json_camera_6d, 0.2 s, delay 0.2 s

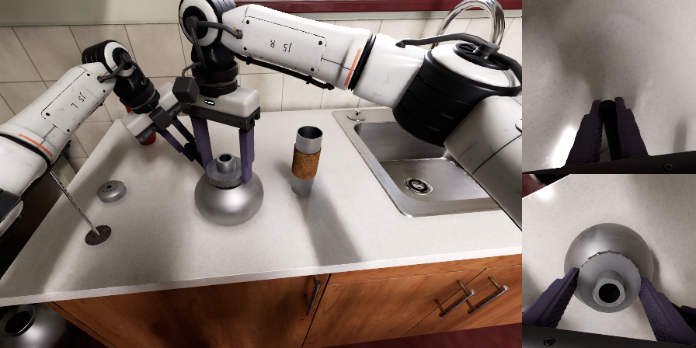R -69 -11 488, 0 75 66, -90 -29 33, 82. L -173 -56 618, 35 53 77, 72 -68 14, 18. Base. Camera 418, 0 -75 -66
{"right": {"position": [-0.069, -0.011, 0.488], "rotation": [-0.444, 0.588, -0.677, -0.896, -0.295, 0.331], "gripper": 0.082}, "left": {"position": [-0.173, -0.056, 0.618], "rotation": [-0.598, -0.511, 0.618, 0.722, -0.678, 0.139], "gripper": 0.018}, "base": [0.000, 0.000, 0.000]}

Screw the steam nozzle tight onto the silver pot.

{"right": {"position": [-0.069, -0.010, 0.488], "rotation": [-0.965, 0.172, -0.198, -0.262, -0.636, 0.726], "gripper": 0.077}, "left": {"position": [-0.173, -0.056, 0.617], "rotation": [-0.599, -0.510, 0.617, 0.722, -0.678, 0.139], "gripper": 0.000}, "base": [0.000, 0.000, 0.000]}
